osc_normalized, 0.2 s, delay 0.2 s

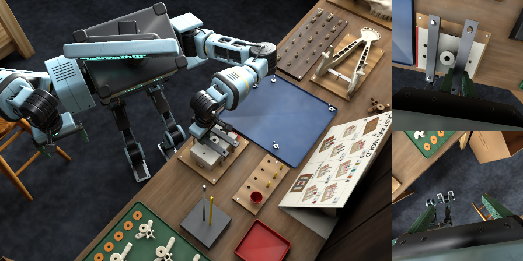R 381 -323 279, 0 0 -100, 0 -100 0, 110. L 474 107 123, 0 0 -100, 41 -91 -1, 21. Base. Camera 1021 -187 1201, -47 22 -85, 45 89 -1

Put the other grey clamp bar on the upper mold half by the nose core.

[0.000, 0.000, 0.000, 0.000, 0.000, 0.000, -1.00, -0.005, 0.000, -0.010, 0.000, 0.000, 0.000, 1.00, 0.000, 0.000, 0.000]
